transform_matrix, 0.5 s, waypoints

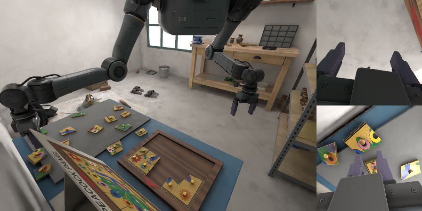R 338 -693 70, 0 0 -100, -91 -41 0, 29. L 200 275 52, 0 0 -100, 0 -100 0, 94. Base. Camera 843 -272 496, -86 10 -49, 12 99 0
right matrix: 0.409 -0.913 -0.003 0.338 -0.913 -0.409 -0.002 -0.693 0.001 0.003 -1.000 0.070; gripper: 0.029
left matrix: 1.000 0.000 0.000 0.200 0.000 -1.000 -0.001 0.275 0.000 0.001 -1.000 0.052; gripper: 0.094
base: 0.000 0.000 0.000

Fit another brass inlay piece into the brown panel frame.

right matrix: 0.409 -0.913 -0.003 0.353 -0.913 -0.409 -0.001 -0.707 0.000 0.003 -1.000 0.054
left matrix: 1.000 0.000 0.000 0.200 0.000 -1.000 0.000 0.276 0.000 0.000 -1.000 0.052
